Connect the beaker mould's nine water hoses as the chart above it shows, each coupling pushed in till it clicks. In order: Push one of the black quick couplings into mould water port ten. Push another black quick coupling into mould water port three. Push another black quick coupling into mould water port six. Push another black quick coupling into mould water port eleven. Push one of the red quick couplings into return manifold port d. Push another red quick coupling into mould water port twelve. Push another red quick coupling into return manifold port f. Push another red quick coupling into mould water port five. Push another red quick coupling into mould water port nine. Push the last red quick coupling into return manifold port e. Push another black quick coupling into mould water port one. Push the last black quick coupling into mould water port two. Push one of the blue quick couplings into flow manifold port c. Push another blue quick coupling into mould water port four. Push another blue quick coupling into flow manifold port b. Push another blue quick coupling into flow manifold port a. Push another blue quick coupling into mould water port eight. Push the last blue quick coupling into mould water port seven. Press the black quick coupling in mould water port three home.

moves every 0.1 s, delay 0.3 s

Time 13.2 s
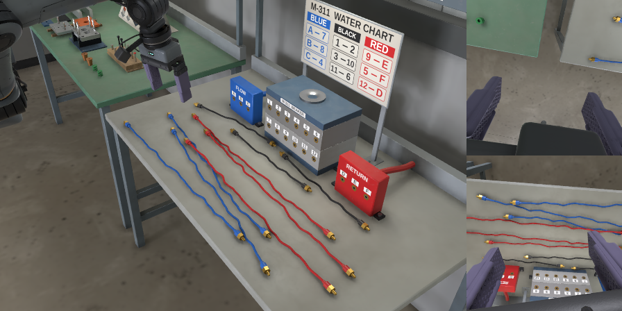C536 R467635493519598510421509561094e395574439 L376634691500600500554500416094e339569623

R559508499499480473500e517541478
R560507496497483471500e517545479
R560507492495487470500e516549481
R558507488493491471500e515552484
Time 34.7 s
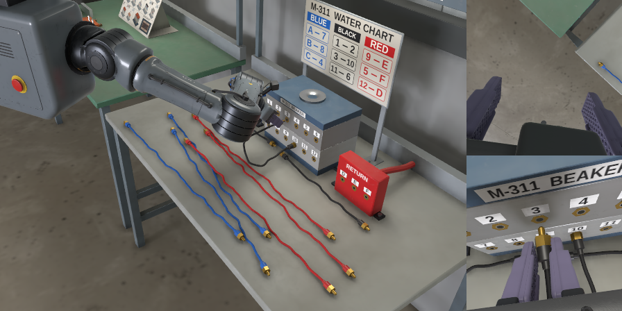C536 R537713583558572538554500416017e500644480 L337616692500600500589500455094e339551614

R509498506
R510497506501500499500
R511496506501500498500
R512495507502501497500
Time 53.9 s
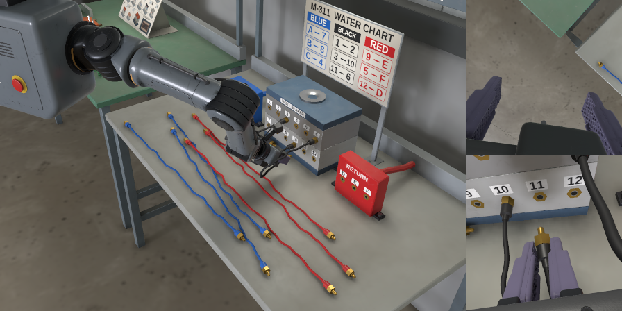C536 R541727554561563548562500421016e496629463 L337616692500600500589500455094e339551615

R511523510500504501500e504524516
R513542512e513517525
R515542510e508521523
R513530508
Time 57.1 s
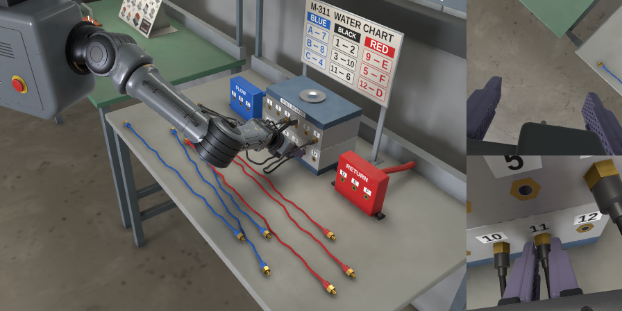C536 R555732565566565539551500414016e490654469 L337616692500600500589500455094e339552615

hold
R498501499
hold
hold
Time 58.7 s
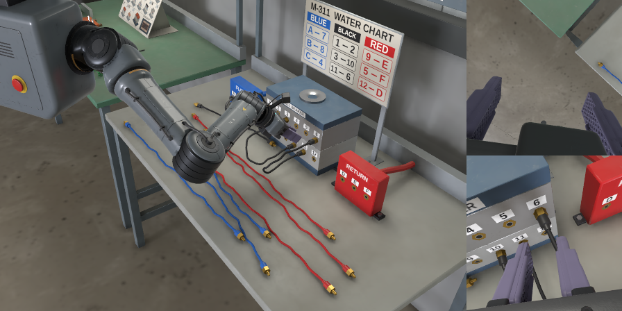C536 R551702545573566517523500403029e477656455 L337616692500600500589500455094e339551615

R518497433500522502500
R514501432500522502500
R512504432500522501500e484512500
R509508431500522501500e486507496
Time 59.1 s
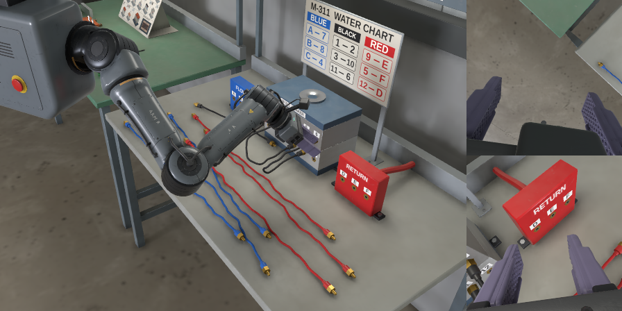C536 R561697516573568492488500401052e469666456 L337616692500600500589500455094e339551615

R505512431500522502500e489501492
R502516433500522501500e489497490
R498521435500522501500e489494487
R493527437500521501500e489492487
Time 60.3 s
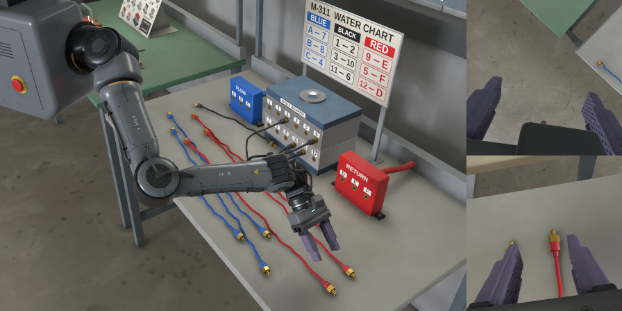C536 R555726443539571441417500445052e455664446 L337616692500600500589500455094e339552615

hold
R501500500500500500477
R503506498
R505513495
R507520492
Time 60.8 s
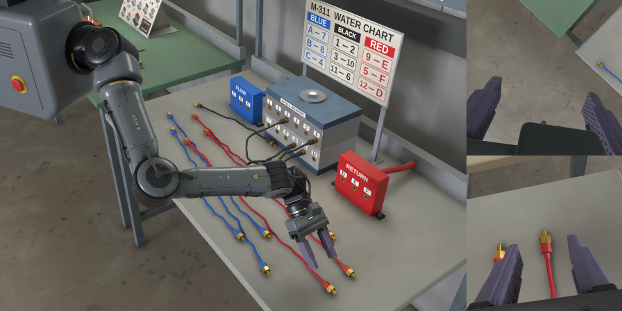C536 R555728442538571440416500446052e455664446 L337616692500600500589500455094e339552615

R508526491
R506527493501499500500
R504524496
R501517498
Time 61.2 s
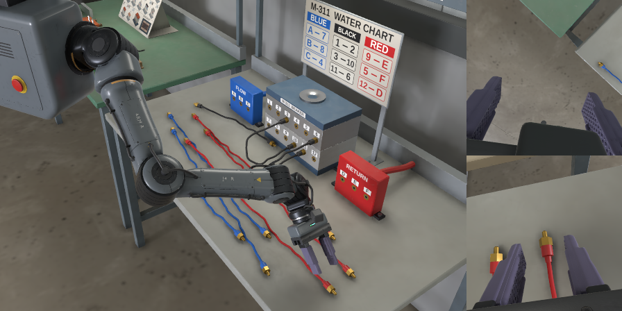C536 R557735439538571440415500447030e460662446 L337616692500600500589500455094e339552615

R500510500500500500500
hold
hold
R500500500500500500471
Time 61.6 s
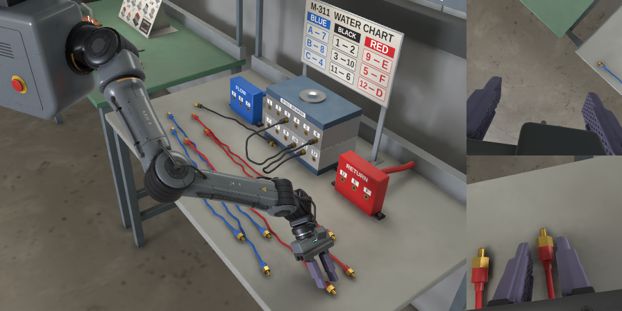C536 R558744437538571441416500446029e463662448 L337616692500600500589500455094e339552615

hold
hold
hold
hold
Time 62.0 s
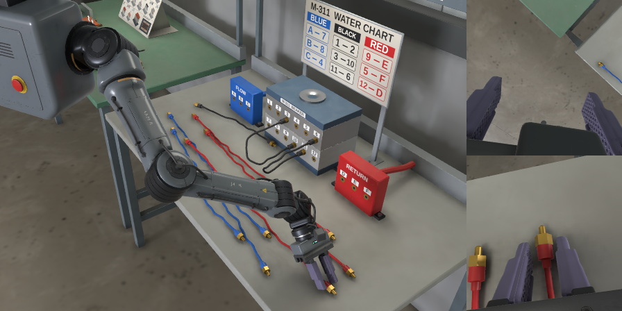C536 R558744437538571441416500446029e463662448 L337616692500600500589500455094e339552615

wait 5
R501490502
R502477506501499501500
R503465518505495504500
R505460530509489507500
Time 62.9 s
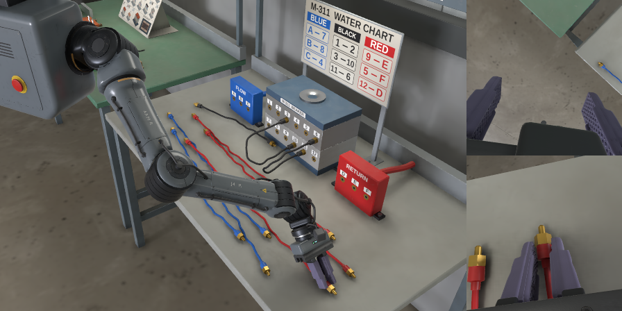C536 R558744438538571441416500446018e463662448 L337616692500600500589500455094e339552615

R505470535512482510500e496518512
R504484539514476513500
R504493547511472513500
R505495556508469511500
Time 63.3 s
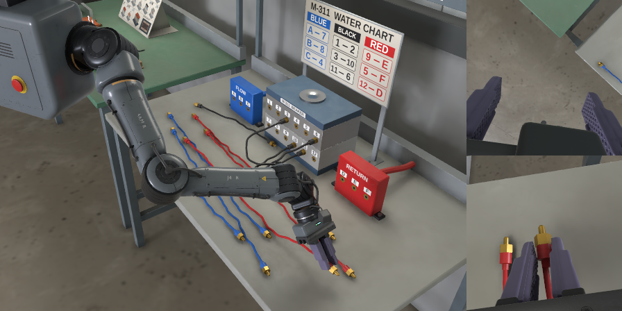C536 R560729447539579453423500436018e459666449 L337616692500600500589500455094e339552615

R506496563505467508500
R506497566503467504500e517497511
R506497567501467501500e514498511
R507496568500467498500e513497509
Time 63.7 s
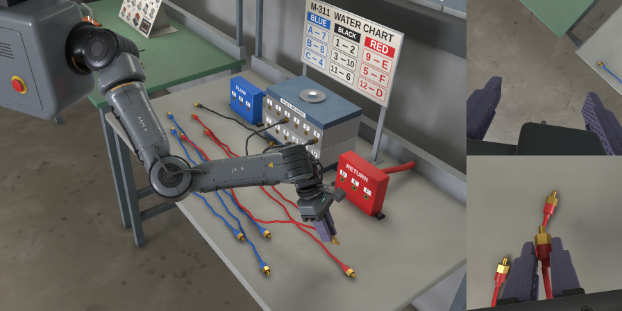C536 R562725469538591482458500409018e466666454 L337616692500600500589500455094e339552615

R508495564501467494500e507499504
R507496558503468490500
R507499548505470485500
R508503538508473482500
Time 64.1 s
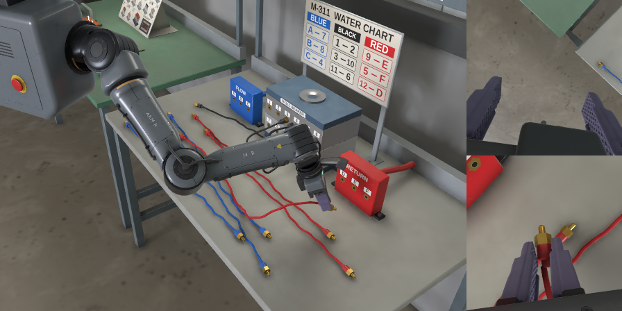C536 R565723498543590502506500400018e472665458 L337616692500600500589500455094e339551615

R512513528508480484500
R517521521507487487500
R518518516504493492500
R513511510
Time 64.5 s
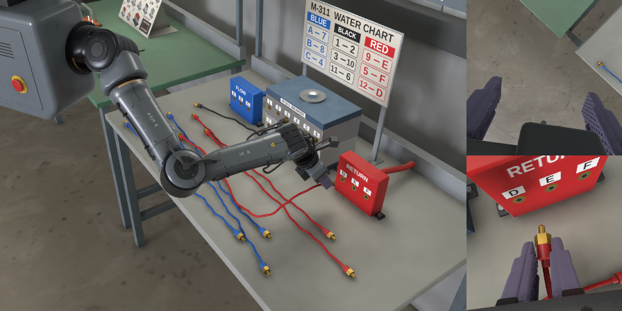C536 R569724517554579530547501412018e467668456 L337616692500600500589500455094e339552615

R508504504
hold
hold
hold
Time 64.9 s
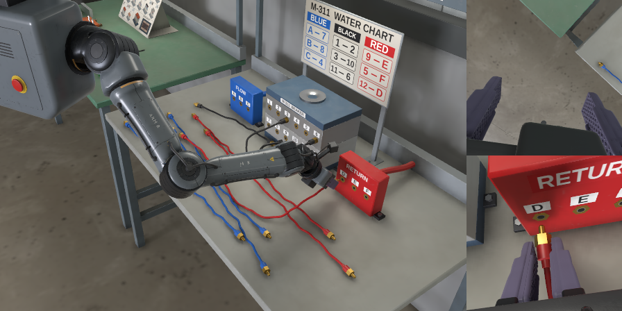C536 R575731524558572538555500417018e470670460 L337616692500600500589500455094e339552615

hold
hold
R502501501
R504502503500499501500
R507501506
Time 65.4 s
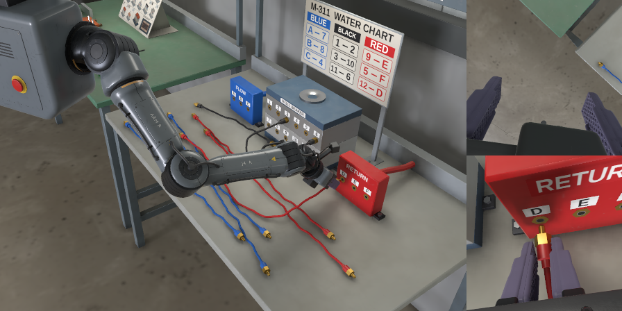C536 R576731523558572538555500416018e470670460 L337616692500600500589500455094e339552615

R509500506
R508498506500500499500e505502508
R509497506501500499500
R511496507502500498500
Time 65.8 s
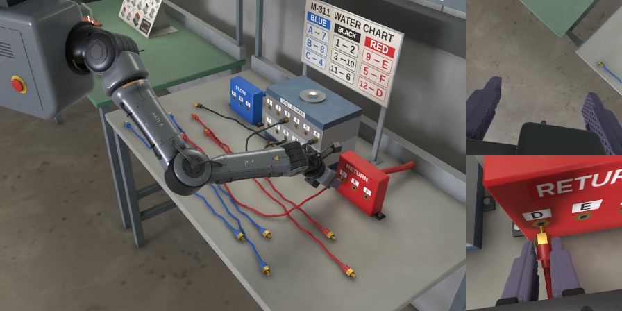C536 R578731525557572539556500417018e473669463 L337616692500600500589500455094e339552615

R512495507
R514494509502500497500
R515493510
R512492508
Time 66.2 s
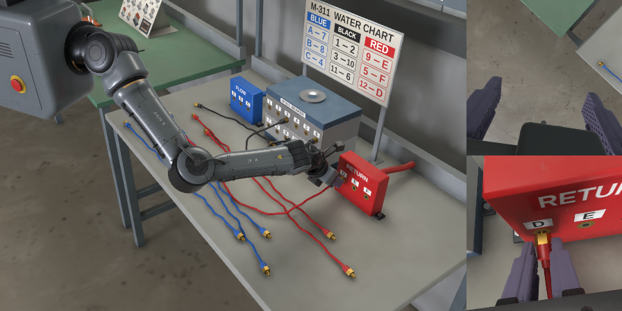C536 R579731526557572539556501417018e474669464 L337617691500600500589500455094e339551615

R512492508
hold
hold
R507495505501500498500
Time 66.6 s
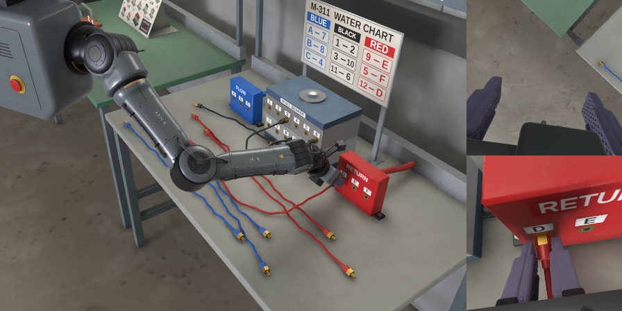C536 R580731526557573539556501417018e475669465 L336617691500600500589500455094e339551615

R503498502501500499500
R500500500501500500500
R498501499500500500500
R498502499
hold
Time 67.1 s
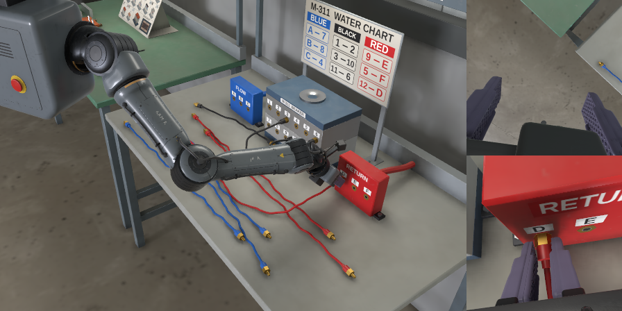C536 R580731526557573539556501417018e475669465 L337616692500600500589500455094e339551615

hold
R498502499500500501511
hold
hold
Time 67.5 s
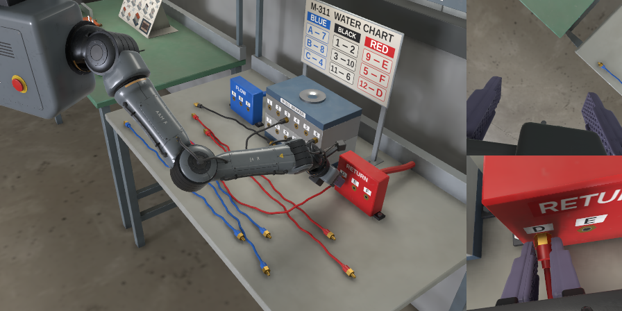C536 R580731526557572539556501417018e474669464 L337616692500600500589500455094e339551615

hold
hold
hold
R499498500
R494491496
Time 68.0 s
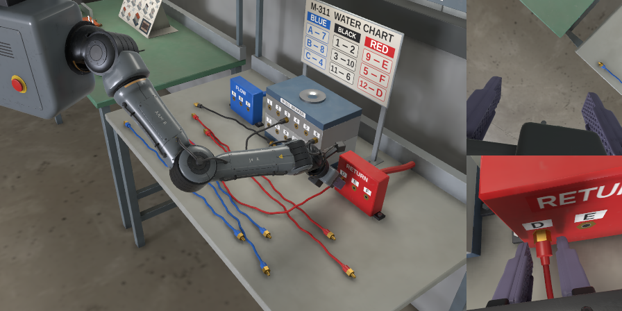C536 R579732526556573539556501417029e474669464 L337616692500600500589500455094e339551615

R488482493500499500500
R481466492500496499500e485494479
R474452496501492499500e484491476
R467450508501488499500e486489479
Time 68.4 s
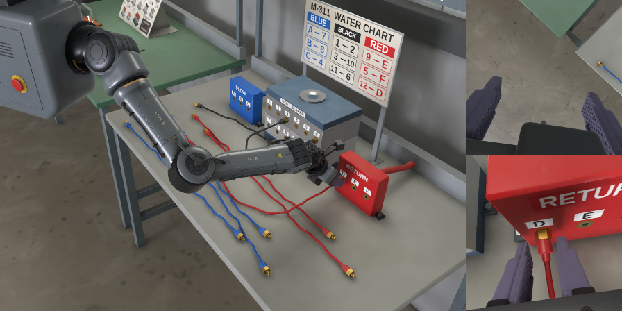C536 R577728525556573539556501417029e472668461 L337616692500600500589500455094e339551615

R462455521502484498500
R456466531503483498500
R450477536502483498523
R447484538502484499500
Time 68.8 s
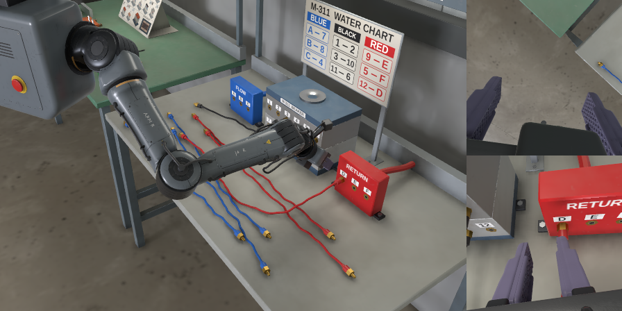C536 R563707528551571549569500428029e466664452 L337616692500600500589500455094e339551615

R447487538503485499500
R447490539503485499500e490508500
R446493539503485499500
R446495539503486499500
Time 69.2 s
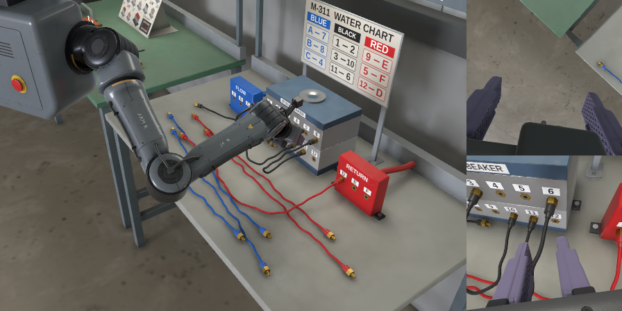C536 R541699543540568562584500446042e461664449 L337616692500600500589500455094e339551615

R445497538502486500500
R445498538502486500500
R446499538503486499500
R446502537503486500500
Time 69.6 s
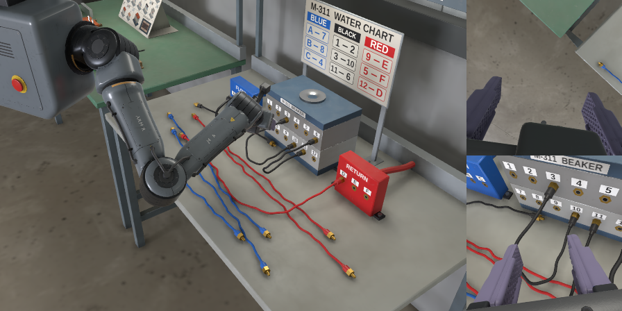C536 R517697560526565571594500465052e458667450 L337616692500600500589500455094e339551615

R446505537503486500500
R446507537503485500500e503515517
R446509536503484500500e502518520
R447514535504484500500
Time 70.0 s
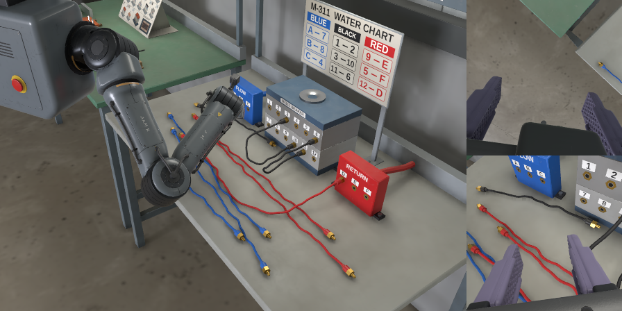C536 R493698577511562578599500485052e460671454 L337616692500600500589500455094e339551615

R448519534504483501500
R450527532503481501500
R456532528503481501500
R470528518503486501500
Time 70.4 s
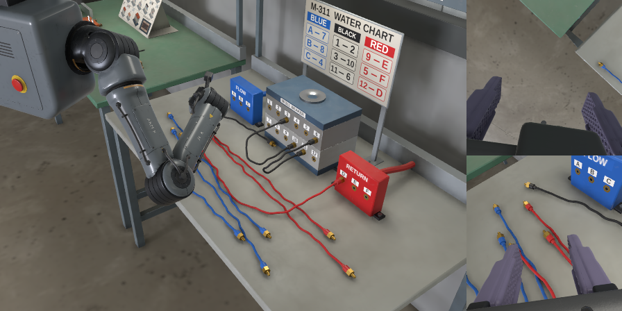C536 R469704592491558581599501510052e460679464 L337616692500600500589500455094e339551615

R484520509502491500500e495509511
R494511503e497505506
R499504501
hold
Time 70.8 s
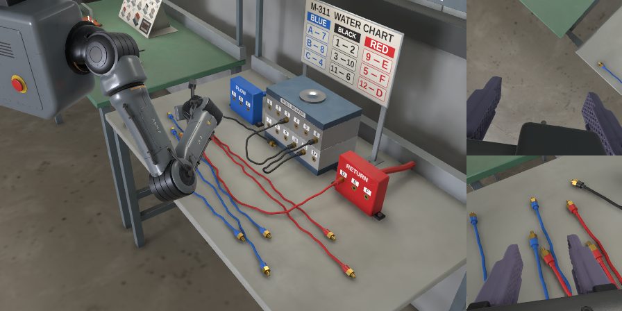C536 R455715601474555580595500531052e460684473 L337616692500600500589500455094e339551615

hold
R498505506499495500488
R496512513498489500500
R495519521498485499500
R492525524497482498500
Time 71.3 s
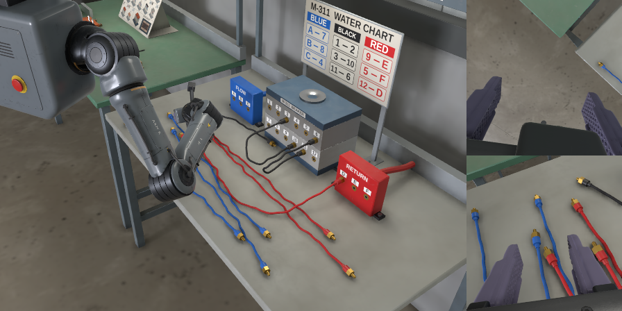C536 R454716601472555579594500533052e461685475 L337616692500600500589500455094e339551615

R492530521497483498500
R496533516497487499500e508504537
R497533507498493499500
R498529502
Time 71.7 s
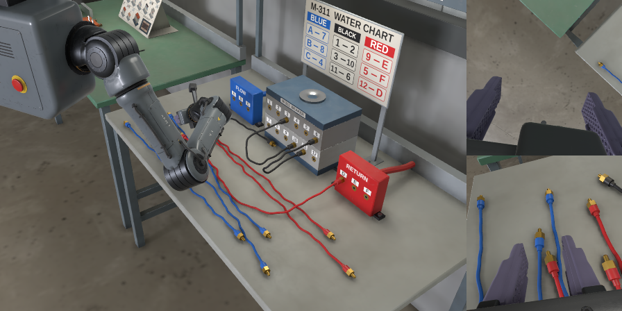C536 R452726611456558568584500555040e470686493 L337616692500600500589500455094e339551615

R499522499
R501513499500500500482
R501506500
hold
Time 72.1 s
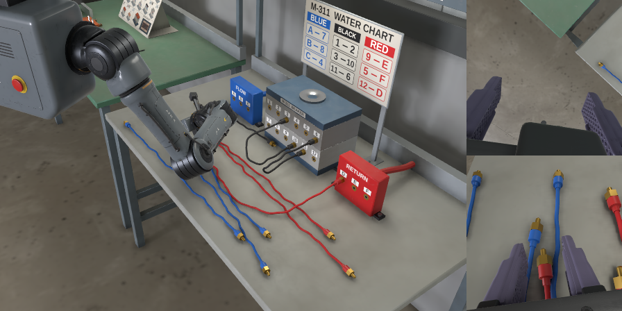C536 R450739614450560563578501562040e470688499 L337616692500600500589500455094e339552615

hold
hold
hold
R500500499
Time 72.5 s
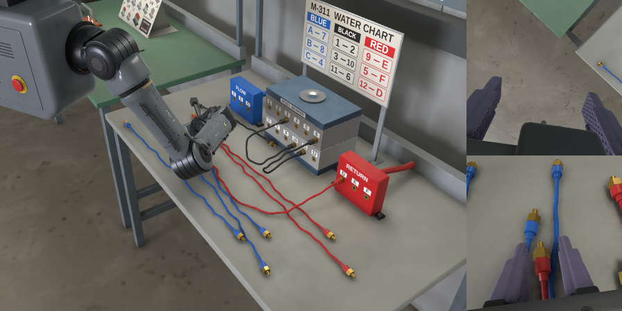C536 R451742614450560563578501562022e469688499 L337616692500600500589500455094e339552615

R503503496
R505505494
R504505496
R501503499500500500478
hold
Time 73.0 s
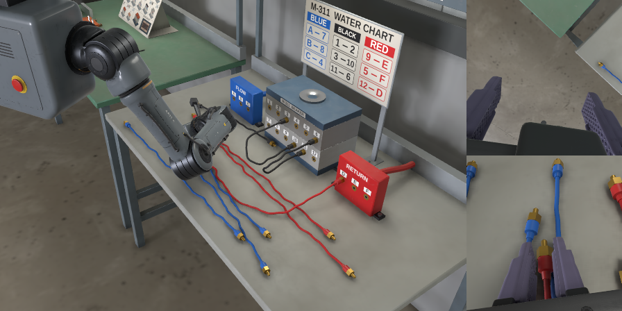C536 R451743613450560563578501562022e470688498 L337616692500600500589500455094e339552615

hold
hold
R500503499
hold
